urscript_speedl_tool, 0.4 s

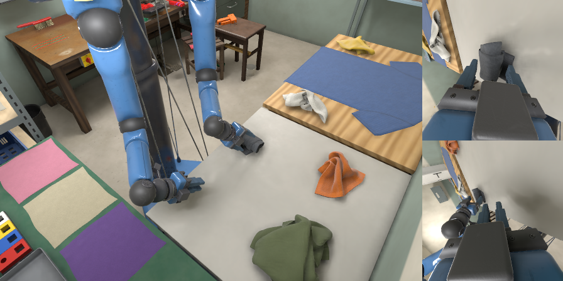R -69 786 547, 66 56 50, -44 83 -34, 17. L 119 839 796, 59 73 35, -63 68 -37, 66. Base. Camera 1047, -2 72 69, 100 3 0

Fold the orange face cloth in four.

speedl(in_tool([0.000, 0.000, 0.000, 0.00, 0.00, 0.00]), a=5) # right
rq_move(209) # right
speedl(in_tool([0.001, -0.031, -0.024, -0.62, -0.01, -0.03]), a=5) # left
rq_move(76) # left
set_base([0.000, 0.000, 0.000])
